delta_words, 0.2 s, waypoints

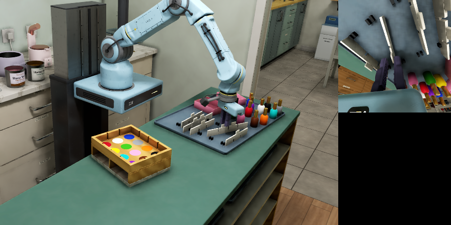R 251 588 1264, 0 100 1, -50 -1 86, 14. Base. Camera 1524, 3 41 91, 100 -7 0

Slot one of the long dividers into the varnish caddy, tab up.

R down 20 near 1 tipright 1 B500500500
